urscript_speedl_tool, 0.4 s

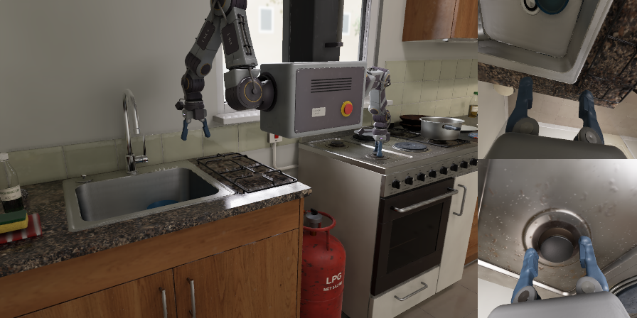R 673 433 1567, 0 100 0, 19 0 98, 63. L -154 238 1123, 0 100 0, 87 0 49, 72. Base. Camera 616, -1 28 96, 100 2 0

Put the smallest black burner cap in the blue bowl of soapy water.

speedl(in_tool([0.000, 0.000, 0.000, 0.00, 0.00, 0.00]), a=5) # right
rq_move(174) # right
speedl(in_tool([0.000, 0.000, 0.000, 0.00, 0.00, 0.00]), a=5) # left
rq_move(0) # left
set_base([0.000, 0.000, 0.000])
